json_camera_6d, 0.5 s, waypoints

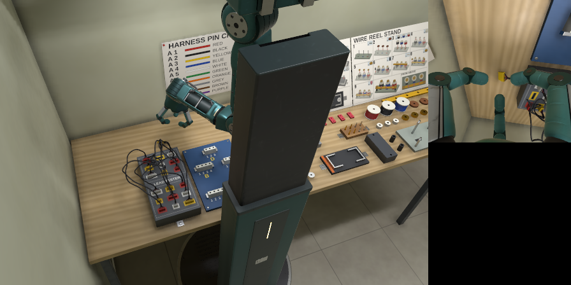R -154 -81 1459, -18 63 76, -8 76 -65, 40, tips 0 -29 137, 24 14 136, -24 14 137. Base. Camera 1924, 2 -67 -75
{"arm": {"position": [-0.154, -0.081, 1.459], "rotation": [0.982, 0.171, 0.084, -0.077, 0.758, -0.648], "gripper": 0.040, "thumb": [0.000, -0.029, 0.137], "index": [0.024, 0.014, 0.136], "middle": [-0.024, 0.014, 0.137]}, "base": [0.000, 0.000, 0.000]}

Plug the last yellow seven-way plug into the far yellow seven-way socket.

{"arm": {"position": [-0.201, -0.057, 1.441], "rotation": [0.825, -0.113, 0.553, 0.418, 0.781, -0.464], "gripper": 0.043, "thumb": [0.000, -0.030, 0.137], "index": [0.026, 0.015, 0.136], "middle": [-0.026, 0.015, 0.137]}, "base": [0.000, 0.000, 0.000]}
